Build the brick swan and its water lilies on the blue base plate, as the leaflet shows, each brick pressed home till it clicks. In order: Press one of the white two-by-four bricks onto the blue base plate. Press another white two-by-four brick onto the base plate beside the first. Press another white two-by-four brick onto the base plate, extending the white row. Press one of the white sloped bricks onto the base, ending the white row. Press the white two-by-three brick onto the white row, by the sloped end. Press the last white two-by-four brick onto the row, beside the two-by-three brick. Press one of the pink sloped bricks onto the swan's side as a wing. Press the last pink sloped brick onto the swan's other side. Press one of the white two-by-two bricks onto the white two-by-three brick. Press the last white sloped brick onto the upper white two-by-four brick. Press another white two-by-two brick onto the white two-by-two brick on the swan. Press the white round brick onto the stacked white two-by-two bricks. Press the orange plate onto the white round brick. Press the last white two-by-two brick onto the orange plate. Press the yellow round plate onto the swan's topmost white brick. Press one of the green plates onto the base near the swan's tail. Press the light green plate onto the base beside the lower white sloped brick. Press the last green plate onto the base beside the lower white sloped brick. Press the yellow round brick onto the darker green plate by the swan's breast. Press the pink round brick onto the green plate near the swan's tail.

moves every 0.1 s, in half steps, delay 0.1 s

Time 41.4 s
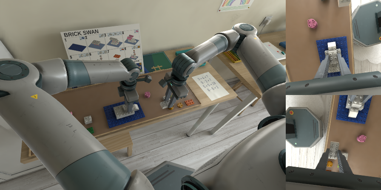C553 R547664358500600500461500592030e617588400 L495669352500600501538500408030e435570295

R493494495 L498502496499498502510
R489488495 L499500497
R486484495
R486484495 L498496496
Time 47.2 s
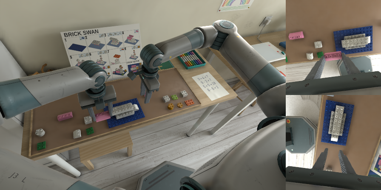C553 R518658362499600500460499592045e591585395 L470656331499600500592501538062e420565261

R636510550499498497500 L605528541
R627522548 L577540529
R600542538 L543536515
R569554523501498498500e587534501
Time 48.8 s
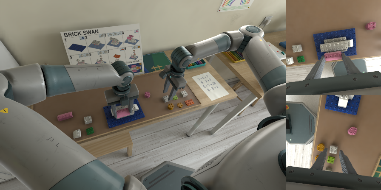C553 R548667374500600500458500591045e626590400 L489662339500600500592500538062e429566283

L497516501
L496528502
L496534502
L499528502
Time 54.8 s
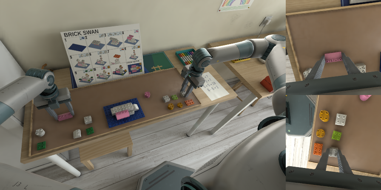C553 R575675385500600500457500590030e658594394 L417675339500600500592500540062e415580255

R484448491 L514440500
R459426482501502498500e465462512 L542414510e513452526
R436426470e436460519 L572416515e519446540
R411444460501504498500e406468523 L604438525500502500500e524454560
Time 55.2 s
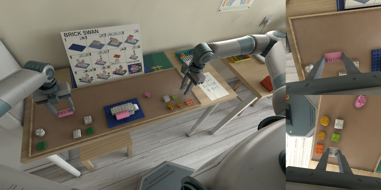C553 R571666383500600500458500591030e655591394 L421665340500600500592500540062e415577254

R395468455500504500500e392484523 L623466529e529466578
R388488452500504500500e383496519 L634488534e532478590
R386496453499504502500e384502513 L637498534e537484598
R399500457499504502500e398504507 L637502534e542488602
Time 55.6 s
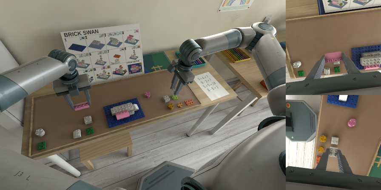C553 R553660376501600500460500592030e635586399 L443658346499600500592501539062e419569262

R414500463 L637504531501502498500e548488606
R448500474502502501500 L637504531e553490607
R474500485 L634508531e559492609
L617518527
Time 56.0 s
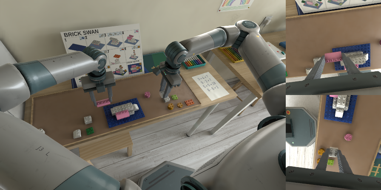C553 R540660371500600500462500592030e617585399 L467659352499600500592501538062e425566276

L592528522
L554524510
hold
L504504498
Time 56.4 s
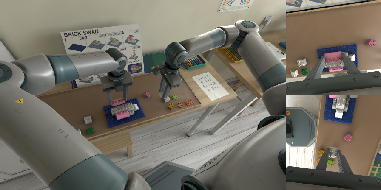C553 R540660371500600500462500592030e617585399 L482662356499600500592501538062e432567289

R499500494500500500500
hold
hold
hold
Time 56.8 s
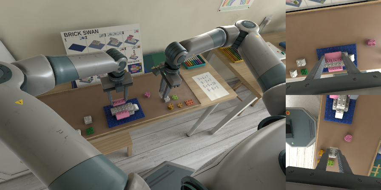C553 R540660370500600500462500592030e617585399 L482662356500600500592500538062e432567289

R498502499
R498502499 L498502499
hold
hold
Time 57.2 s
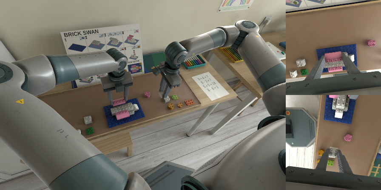C553 R540660371500600500462500592030e617585399 L482663357500600500592500538062e432567289

hold
L500514493
L501526491
L501532491
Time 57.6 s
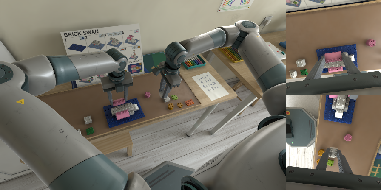C553 R540660371500600500462500592030e617585399 L482664356500600500592500538062e432567289

L500526493
L501520496
R499500497 L499516497
L499520497
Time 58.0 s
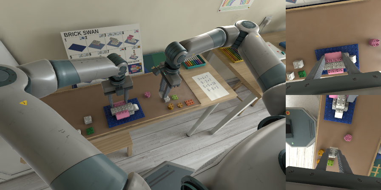C553 R540660371500600500462500592030e617585399 L482668356500600500592500538062e432570290

L499526497
L499526497
hold
L498514496
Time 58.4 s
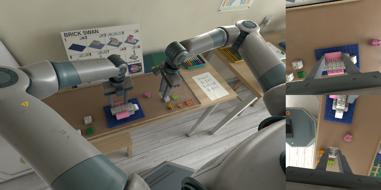C553 R540660370500600500462500592030e617585399 L482669356500600500592500538062e432571290

L498506496
L498504496
hold
hold
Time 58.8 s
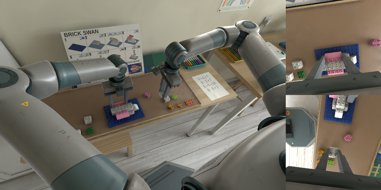C553 R540660371500600500462500592030e617585399 L482669356500600500592500538062e432571290

hold
R491500492 L499504497500500500510
R482500490 L499502497e516500523
R475502487 Le516498523
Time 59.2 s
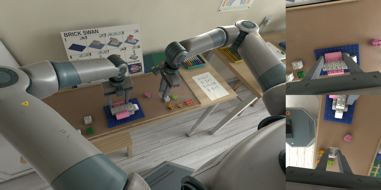C553 R539660370500600500462500592030e617585399 L482669356500600500592500538072e432571290

R475502487 L498492496
R474502485 L499466494
R470500484 L491440489501492498500
R445500474 L460438463501462498500
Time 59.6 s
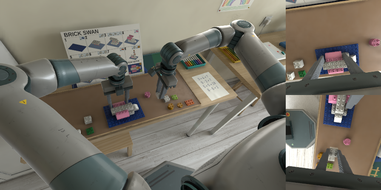C553 R535660369500600500462500592030e612585399 L482666356500600500592500538072e432570290

R414500463 L421460428500426500500e467470428
R392502452 L392484404500400500500e457482407
R384500449 L383496395500392500500e455490396
R384500449 L383500395500390500500e457502393
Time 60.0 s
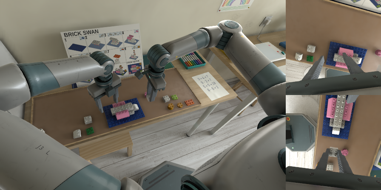C553 R520660363501600500462500592030e597585397 L469659344500600501567500574072e425564275

R388502452 L386502397500390500473e464506393
R400502458 L388510398498390499500e471514395
R418502468 L392520404498394499500e474530400
R449500479 L412542420497416501500e477550424
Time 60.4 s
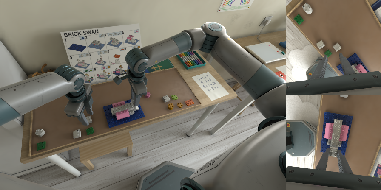C553 R501660355501600500462500592030e578586390 L449659326500600501506499600045e417565251

L438558442499440502500
R493502495 L467548467499468502500
L485526487
hold
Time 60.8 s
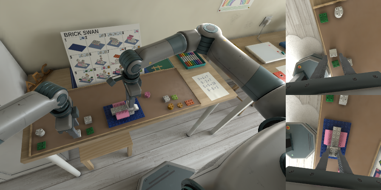C553 R497660353500600500462500592030e572586387 L439667316500600500471500596045e414574236

hold
hold
hold
hold
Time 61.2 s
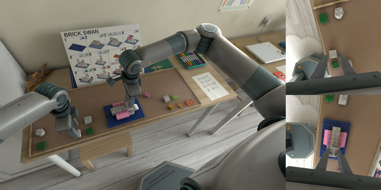C553 R496660353500600500462500592030e572586387 L438668317500600500471500596045e413574237

L502500497
R501498496
hold
hold
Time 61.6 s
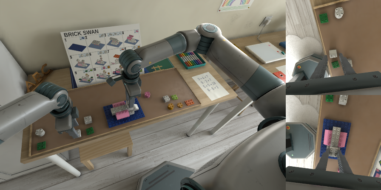C553 R496660353500600500462500592030e572586387 L438667317500600500471500596045e414574236

hold
R499512497 L501524496
R499520497 L501546496
R499522497 L499552494
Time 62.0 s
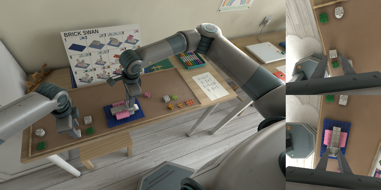C553 R497661353500600500462500592030e572586387 L439669316500600500471500596045e413574237

R498518499 L498538496
R498520499 L499520497
R499526497 L499510497
R499526497
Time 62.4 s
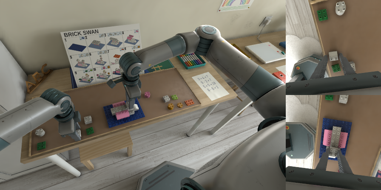C553 R496664353500600500462500592030e572588387 L439675316500600500471500596045e413578238

R499518497 L499502497500500500474
R499512497
R501504496
R501502496
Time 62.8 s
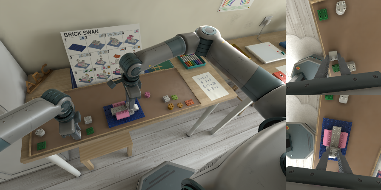C553 R496664353500600500462500592030e572589387 L439675316500600500471500596031e413578238

hold
hold
hold
R499502497
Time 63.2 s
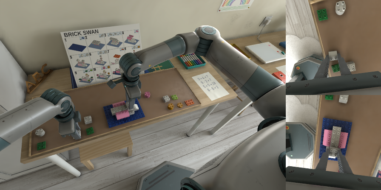C553 R496664353500600500462500592030e572589387 L439675316500600500471500596031e413578238

hold
hold
hold
hold
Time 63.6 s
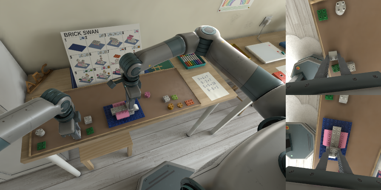C553 R496664353500600500462500592030e572589387 L439675316500600500471500596031e413578238

R498504499 L497504498
hold
hold
hold
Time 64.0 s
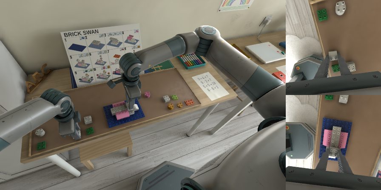C553 R496664353500600500462500592030e572589387 L438675316500600500471500596031e413578238

R499502497500500500510 L504472501500514500500
L513442506500532500500
L526426518500562500500e510458538
R504498498500504500500 L539436524500586500500e513456555
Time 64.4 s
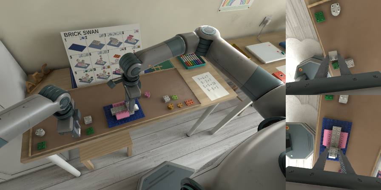C553 R496664353500600500462500592040e572589387 L440669317500600500482500598031e413576238

R520480506500518500500 L544456531500602500500
R543464515500538500500 L548472533500608500500
R573462528500564500500 L548486533500610500500
R599474536501584498500 L548494533500610500500e516490579
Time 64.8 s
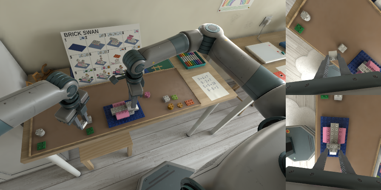C553 R501660355499600500475500597040e575587389 L447661323500600500542500591031e415571244

R616490543499598497500 L548498533500610500500e517488577
R620496544499602497500 L548500533500610500500
R622500545500604500500e635496533 L546502532500610500500
R620502544500604500505e638494525 L546502532500610500500
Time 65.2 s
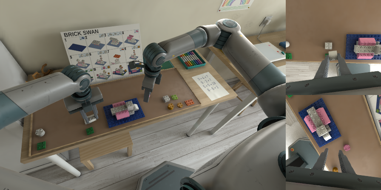C553 R521658363500600500533500594040e594584396 L456660330500600500590500544031e416569254

R620512544500604500500 L546502532500610500500
R614524542498600499500 L549502531502610501500
R594546533499580497500 L548500533503610499500e525502573
R565558523499556497500 L549502531500610500500e527498574
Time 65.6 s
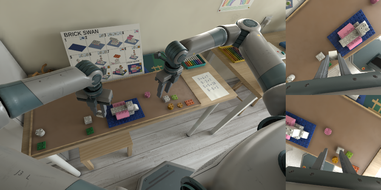C553 R541660372499600500582501558045e617583399 L464660336500600500598500479031e419570263

R533548508499528497500 L545502533500610500500e530502576
R511526502501512498500 L544502531500608500500e529506574
L540502527500596500500e528506568
L534502521501580498500e527506560
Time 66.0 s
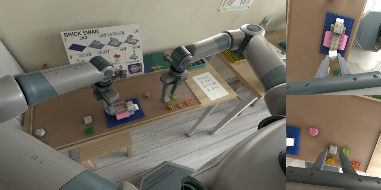C553 R548667374500600500591500541045e626588400 L473660342500600500563500423031e422570272

L521502512503550499500
L509502504503524499500
hold
L499500497500502500500
